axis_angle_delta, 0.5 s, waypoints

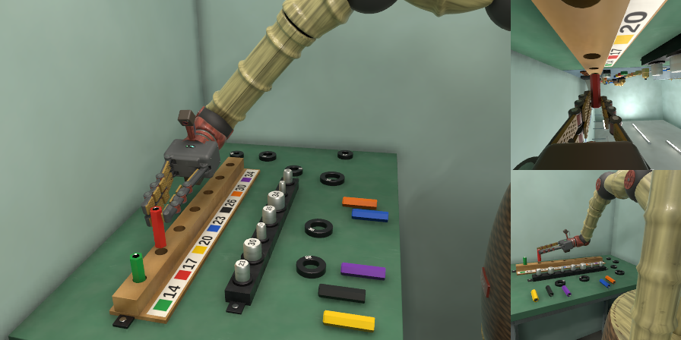R 751 179 908, 1 98 -22, -100 1 0, 20. Camera 419 789 1268, 24 -88 -40, -97 -25 -3

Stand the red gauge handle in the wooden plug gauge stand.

position: 0.0 -0.1 -3.2; rotation: -0.98 -0.16 -0.15 0.4; gripper: 1.4
